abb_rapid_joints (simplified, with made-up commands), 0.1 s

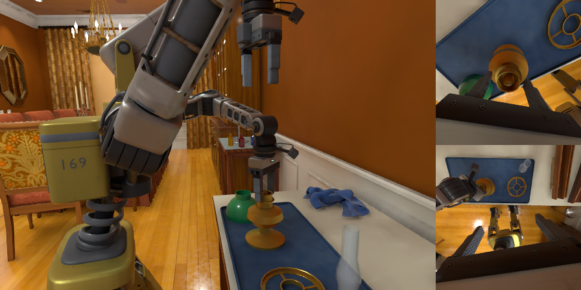R joints 155 30 -111 96 -35 101 -120, 320 -119 1251, 0 0 -100, 0 -100 0, 110. L joints 100 18 -106 98 -82 76 -160, 416 28 921, 0 0 -100, -85 -53 0, 68. Torso joints 398. Base. Camera 38 -652 1217, 32 93 -18, 94 -33 -4
T_ROB_R: MoveAbsJ [154.5,30.2,-111.2,95.7,-35.1,100.9,-119.8], v10, fine, tool0;
T_ROB_R: g_MoveTo 110.0;
T_ROB_L: MoveAbsJ [99.9,18.4,-105.9,98.0,-82.3,76.1,-160.3], v10, fine, tool0;
T_ROB_L: g_MoveTo 67.7;
Set_torso [397.8];
Set_base [0.0,0.0,0.0];

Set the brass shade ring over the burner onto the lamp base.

T_ROB_R: MoveAbsJ [152.8,32.5,-111.4,100.3,-37.2,97.9,-119.7], v200, fine, tool0;
T_ROB_R: g_MoveTo 74.0;
T_ROB_L: MoveAbsJ [101.9,18.9,-104.4,98.3,-80.1,78.1,-157.8], v100, fine, tool0;
Set_base [-0.2,0.0,0.0];
